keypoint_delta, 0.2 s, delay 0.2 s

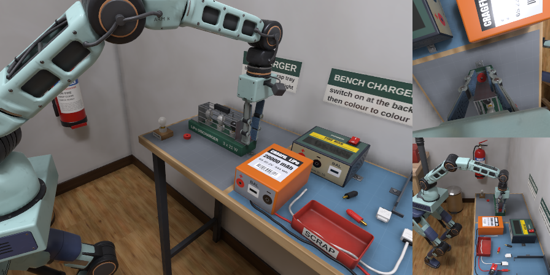R 143 353 648, 0 100 -1, -72 0 -69, 28. Base. Camera 417, 1 49 87, 100 -3 0

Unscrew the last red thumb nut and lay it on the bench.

R489499521497500497504501503 B500500500
